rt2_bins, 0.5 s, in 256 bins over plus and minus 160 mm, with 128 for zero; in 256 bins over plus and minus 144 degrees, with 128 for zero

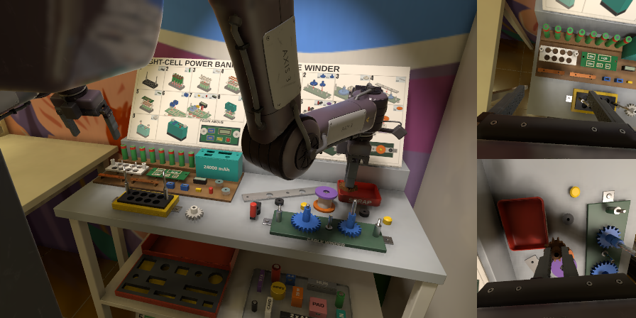R 465 -456 83, -1 0 -100, -100 5 1, 17. L 409 217 184, 34 0 -94, 0 -100 0, 110. Base. Camera -238 -291 457, 89 16 -43, 19 -98 1

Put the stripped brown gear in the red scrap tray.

0 167 109 114 128 128 128 255 128 128 128 128 128 128 0 128 128 128
